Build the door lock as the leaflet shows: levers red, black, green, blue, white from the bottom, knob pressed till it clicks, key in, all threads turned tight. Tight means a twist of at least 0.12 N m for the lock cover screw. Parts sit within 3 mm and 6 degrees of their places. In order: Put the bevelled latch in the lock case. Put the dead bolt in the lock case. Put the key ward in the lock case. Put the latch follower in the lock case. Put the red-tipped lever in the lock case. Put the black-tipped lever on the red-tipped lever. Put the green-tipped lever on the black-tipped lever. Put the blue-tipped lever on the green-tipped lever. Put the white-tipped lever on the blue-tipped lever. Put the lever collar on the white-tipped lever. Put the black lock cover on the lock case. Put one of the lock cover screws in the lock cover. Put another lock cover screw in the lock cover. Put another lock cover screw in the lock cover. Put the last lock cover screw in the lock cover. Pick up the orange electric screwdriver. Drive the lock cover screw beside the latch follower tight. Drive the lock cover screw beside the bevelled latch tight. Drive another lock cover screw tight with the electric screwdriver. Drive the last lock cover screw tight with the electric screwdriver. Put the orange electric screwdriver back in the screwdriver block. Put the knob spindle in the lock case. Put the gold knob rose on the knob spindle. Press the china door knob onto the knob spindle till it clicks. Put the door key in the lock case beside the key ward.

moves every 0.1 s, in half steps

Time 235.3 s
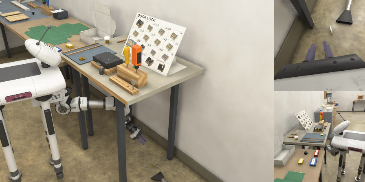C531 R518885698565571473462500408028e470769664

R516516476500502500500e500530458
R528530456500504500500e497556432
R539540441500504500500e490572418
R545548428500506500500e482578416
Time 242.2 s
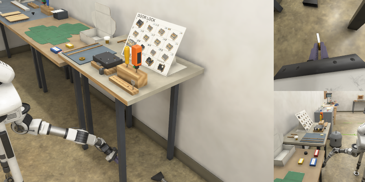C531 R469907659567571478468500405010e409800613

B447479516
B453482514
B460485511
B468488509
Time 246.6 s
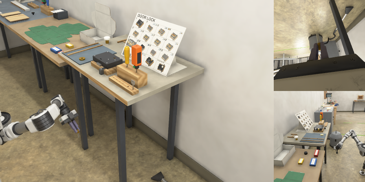C531 R408790616554572456563500578010e381724555

hold
hold
R500496500
R500490500e500490500
R500482500e500482500
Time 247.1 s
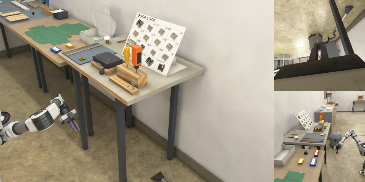C531 R408789616554571456563500578010e381723555

R500476500e502476501
R500472500e500472500
R500464500e500464500
R500458500e500458500
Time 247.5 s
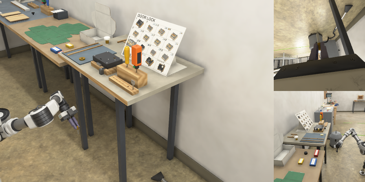C531 R408782616554572456563500578010e381717555

R500452500e500454500
R500448500e498452499
R500448500e497452498
R500454500e498454499
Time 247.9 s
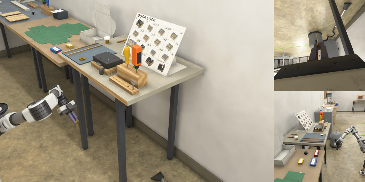C531 R408771616554572456563500578010e380707555

R500456500e500456500
R499456502e500456500
R499456502e500458500
R500460500e500458500
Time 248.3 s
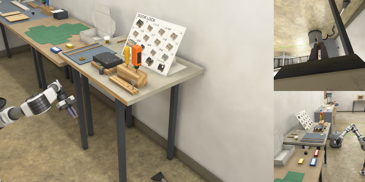C531 R408762616554572456563500578010e380698555

R500458500e500456500
R500460500e500458500
R500460500e500460500
R500460500e500460500
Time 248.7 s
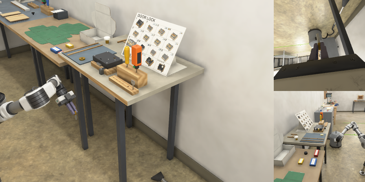C531 R408755616554572456563500578010e380689555

R500460500e500460500
R500460500e500460500
R500460500e500460500
R500458500e500460500
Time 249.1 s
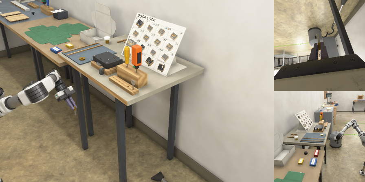C531 R408745616554572456563500578010e380681555

R500458500e500460500
R500458500e500458500
R500460500e500458500
R500460500e500458500
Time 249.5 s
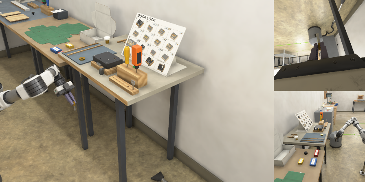C531 R408737616554572456563500578010e380672555

R500460500e500460500
R500458500e500460500
R500458500e500460500
R500460500e500458500
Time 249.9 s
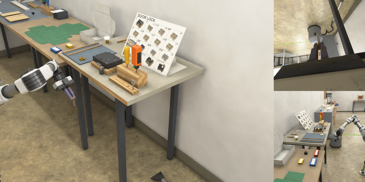C531 R408728616554572456563500578010e380664555

R498460499e500458500
R500458500e500458500
R500458500e500458500
R500458500e500458500
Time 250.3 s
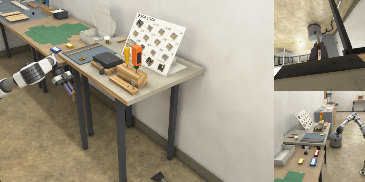C531 R408719616554572456563500578010e380655555

R500460500e500458500
R500460500e500460500
R500460500e500460500
R500458500e500460500
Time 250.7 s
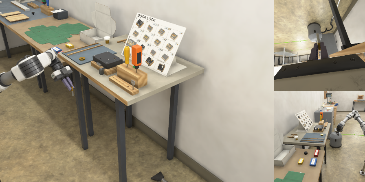C531 R408711616554572456563500578010e380646555

R500460500e500460500
R500460500e500460500
R500460500e500460500
R500460500e500460500
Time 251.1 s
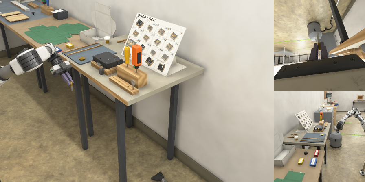C531 R408702616554572456563500578010e380638555

R500462500e500460500
R500462500e500460500
R500460500e500460500
R500464500e503462500
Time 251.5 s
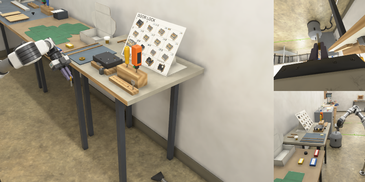C531 R408694616554572456563500578010e380630555

R500470500e506464502
R500478500e503472502
R500486500e502484501
R500492500
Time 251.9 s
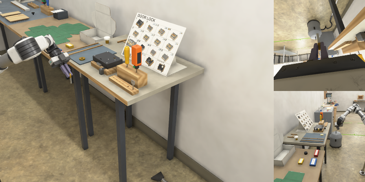C531 R408690616554572456563500578010e381624555

hold
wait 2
R500498500
R500492500e500490500
R500478500e500478500
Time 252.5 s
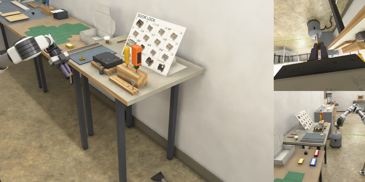C531 R408690616554572456563500578010e381623555

R500464500e500464500
R500454500e498456499
R500444500e495450496
R500448500e497454498
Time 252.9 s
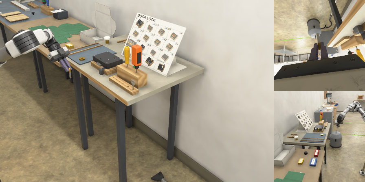C531 R408680616554572456563500578010e380615555

R500454500e498456499
R500458500e500458500
R500458500e500458500
R500460500e500458500
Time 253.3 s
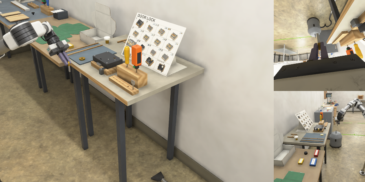C531 R408671616554572456563500578010e380606554

R500462500e502460501
R499458502e500458500
R499460502e500460500
R500462500e500462500
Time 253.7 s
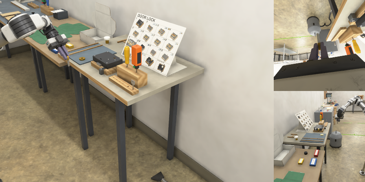C531 R408663616554572456563500578010e380597555

R500468500e503464500
R500476500e504470501
Re504484501
hold
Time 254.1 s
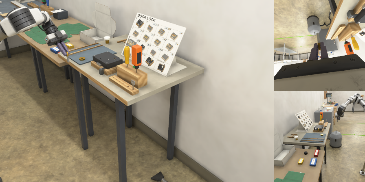C531 R408658616554572456563500578010e381591555

hold
hold
hold
B502500500
B508500500
